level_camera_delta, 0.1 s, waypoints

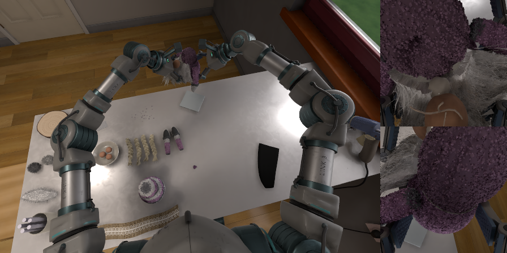R 19 534 518, -71 68 15, -3 -24 97, 78. L -31 537 511, 64 69 34, 23 25 -94, 76. Base. Camera 706, 0 91 43, 100 0 0

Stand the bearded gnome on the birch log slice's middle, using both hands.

R497497499500500501481 L502499499500501500482 B498509504
